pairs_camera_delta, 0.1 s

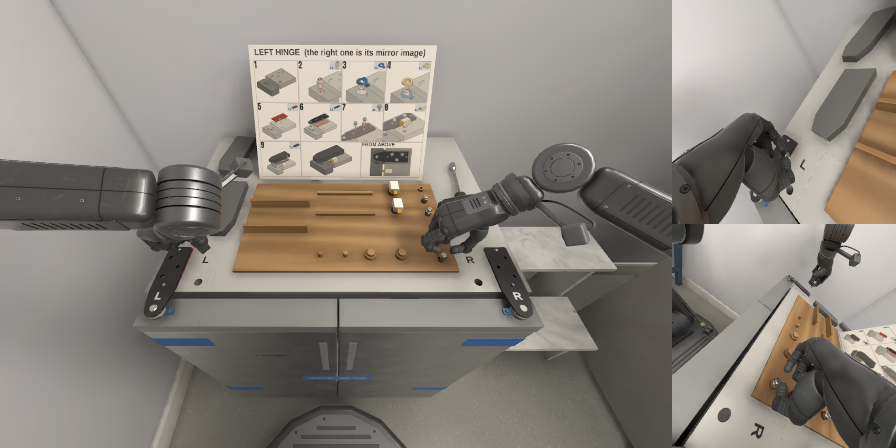R 206 54 524, -8 65 76, -100 -5 -7, 8, tips 17 31 106, 18 64 108, 6 43 74, -10 40 66, -22 39 60. L -267 39 508, -7 61 79, 86 43 -26, 1, tips 17 -34 106, 19 -57 108, 6 -43 69, -10 -41 61, -21 -40 55. Base. Head 0 43. Camera 465, 0 -65 -76

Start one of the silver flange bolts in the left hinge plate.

R: position x=-1 y=+0 z=+0 grip=+1 thumb thumb_x=+0 thumb_y=+0 thumb_z=+0 index index_x=+0 index_y=+0 index_z=+0 middle middle_x=+0 middle_y=+0 middle_z=+0 ring ring_x=+0 ring_y=+0 ring_z=+0 little little_x=+0 little_y=+0 little_z=+0 | L: position x=-39 y=+22 z=+0 rotation rx=+0.0 ry=-5.6 rz=-5.8 grip=-1 thumb thumb_x=+0 thumb_y=-2 thumb_z=-2 index index_x=+1 index_y=+5 index_z=-2 middle middle_x=+0 middle_y=+0 middle_z=+1 ring ring_x=+0 ring_y=+0 ring_z=+0 little little_x=+0 little_y=+0 little_z=+0 | base forward=+0 left=+0 turn_left=+0.0
